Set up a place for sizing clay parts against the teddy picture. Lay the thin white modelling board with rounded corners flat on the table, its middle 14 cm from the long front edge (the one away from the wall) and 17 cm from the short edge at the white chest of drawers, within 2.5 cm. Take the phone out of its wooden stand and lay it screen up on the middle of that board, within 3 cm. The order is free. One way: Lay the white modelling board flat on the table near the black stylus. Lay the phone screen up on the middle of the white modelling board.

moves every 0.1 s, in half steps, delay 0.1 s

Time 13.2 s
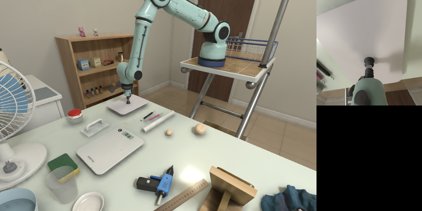C529 R458611457499600500425500567000e499477467

R503516500
R503518500500498500500
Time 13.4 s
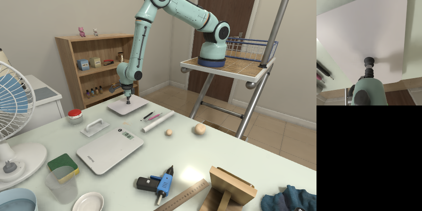C529 R458612457499600500425500567000e499478467

R503516500
R503512500
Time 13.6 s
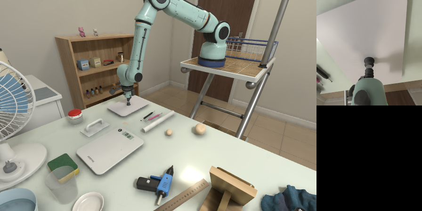C529 R458614457499600500425500566000e498480467

R503508500500500500530
hold
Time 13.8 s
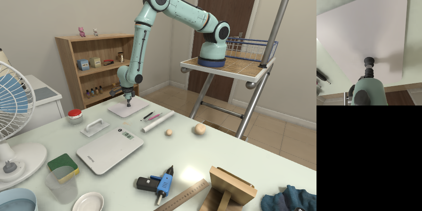C529 R459616457500600500425500566000e498481466

hold
hold
